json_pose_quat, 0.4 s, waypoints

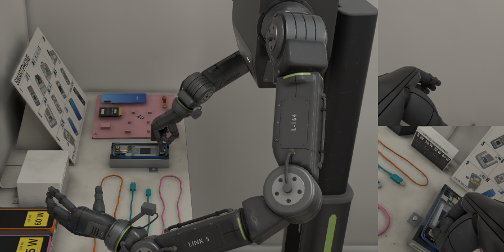R 285 -212 56, 1 9 -100, 99 -11 0, 0, tips 20 39 68, 15 42 105, 5 36 66, -9 34 56, -19 33 54. L 510 270 249, 30 -94 17, -91 -34 -23, 81, tips 13 10 103, 18 -89 104, 3 -89 105, -11 -90 102, -24 -88 86. Base. Camera 450 1328 971, -13 -87 -48, -99 14 3
{"right": {"position": [0.285, -0.212, 0.056], "rotation": [0.031, -0.744, -0.666, -0.032], "gripper": 0.000, "thumb": [0.020, 0.039, 0.068], "index": [0.015, 0.042, 0.105], "middle": [0.005, 0.036, 0.066], "ring": [-0.009, 0.034, 0.056], "little": [-0.019, 0.033, 0.054]}, "left": {"position": [0.510, 0.270, 0.249], "rotation": [0.376, 0.473, -0.435, 0.668], "gripper": 0.081, "thumb": [0.013, 0.010, 0.103], "index": [0.018, -0.089, 0.104], "middle": [0.003, -0.089, 0.105], "ring": [-0.011, -0.090, 0.102], "little": [-0.024, -0.088, 0.086]}, "base": [0.000, 0.000, 0.000]}

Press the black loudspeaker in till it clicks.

{"right": {"position": [0.286, -0.213, 0.050], "thumb": [0.018, 0.038, 0.067], "index": [0.015, 0.042, 0.106], "middle": [0.006, 0.037, 0.062], "ring": [-0.008, 0.034, 0.056], "little": [-0.019, 0.033, 0.050]}}
